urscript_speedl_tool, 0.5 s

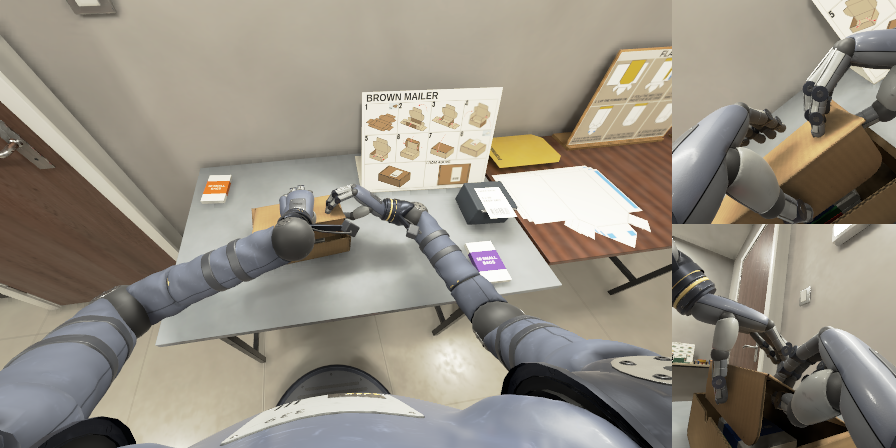R -14 503 405, -92 36 -18, -40 -82 41, 3, tips 12 36 123, 21 53 123, 6 54 122, -13 53 121, -28 55 109. L -71 506 392, -3 94 33, 8 33 -94, 88, tips 14 5 124, 21 -98 126, 4 -98 125, -12 -99 121, -28 -98 105. Base. Head -6 54. Camera 628, 0 81 59, 100 0 0

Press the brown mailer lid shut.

speedl(in_tool([-0.001, -0.014, 0.005, -0.04, -0.04, -0.13]), a=5) # right
rq_move(255) # right
set_thumb([0.003, 0.000, 0.000]) # right
set_index([0.000, 0.000, 0.000]) # right
set_middle([0.000, 0.000, 0.000]) # right
set_ring([0.000, 0.000, 0.000]) # right
set_little([0.000, 0.000, 0.000]) # right
speedl(in_tool([0.004, 0.026, -0.016, 0.00, 0.00, 0.00]), a=5) # left
rq_move(69) # left
set_thumb([0.000, 0.000, 0.000]) # left
set_index([0.000, 0.000, 0.000]) # left
set_middle([0.000, 0.000, 0.000]) # left
set_ring([0.000, 0.000, 0.000]) # left
set_little([0.000, 0.000, 0.000]) # left
set_base([0.000, 0.000, 0.000])
set_head([0.00, 0.00])
